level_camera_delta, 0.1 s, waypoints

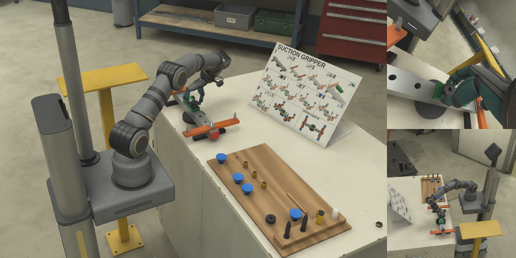R 9 903 1481, 0 100 0, -100 0 -5, 26, tips 13 20 104, 20 58 105, 6 58 105. Base. Camera 1885, 0 57 82, 100 -1 0

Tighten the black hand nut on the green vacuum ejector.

R500500500500536500484t501516495i499492498m500492497 B501500500
